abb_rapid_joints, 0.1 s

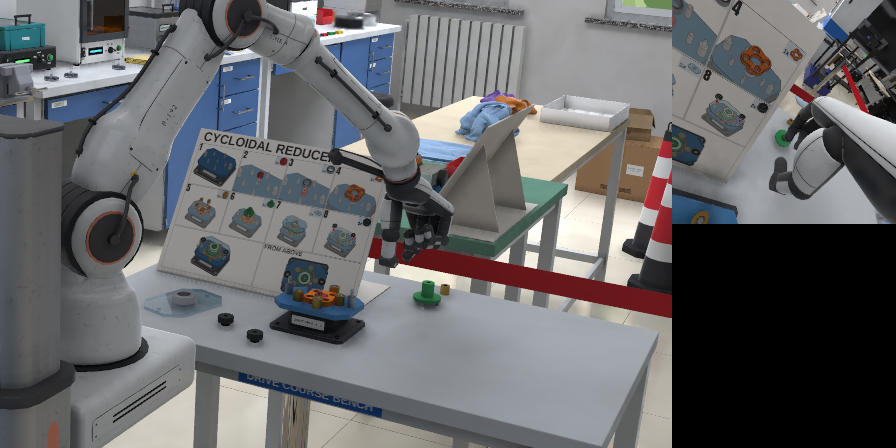R joints 26 29 97 25 26 -51, 695 -242 942, -2 1 -100, 99 -13 -2, 19, tips 24 38 155, 24 96 157, 9 62 105, -14 57 94, -30 55 85. Torso joints 536. Base. Camera -1169 -852 1565, 89 36 -27, 39 -92 7
MoveAbsJ [26.3,29.2,97.0,24.7,26.0,-51.0], vmax, fine, tool0;
g_MoveTo 19.5;
Set_thumb [24.2,38.1,155.0];
Set_index [23.9,95.7,157.0];
Set_middle [8.8,62.1,105.3];
Set_ring [-14.1,57.0,93.9];
Set_little [-30.1,55.3,84.5];
Set_torso [535.9];
Set_base [0.0,0.0,0.0];

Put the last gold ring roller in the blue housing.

MoveAbsJ [27.2,38.9,83.0,26.2,33.3,-61.7], vmax, fine, tool0;
g_MoveTo 19.4;
Set_thumb [24.3,38.2,155.0];
Set_index [23.8,95.7,156.9];
Set_middle [8.8,62.4,104.6];
Set_ring [-14.2,56.9,94.0];
Set_little [-29.8,55.7,84.0];
Set_base [-0.1,0.1,0.0];
